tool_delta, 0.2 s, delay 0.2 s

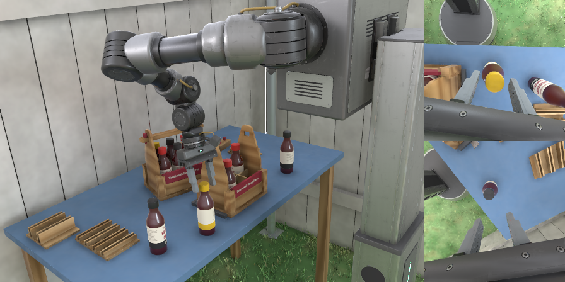R 277 460 1505, 1 100 0, -47 0 88, 42. L -55 576 1093, 16 97 -21, -79 0 -61, 52. Base. Camera 741, -2 37 93, 100 5 0

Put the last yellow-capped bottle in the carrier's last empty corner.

R500500500 L500500500500500500452 B500500500
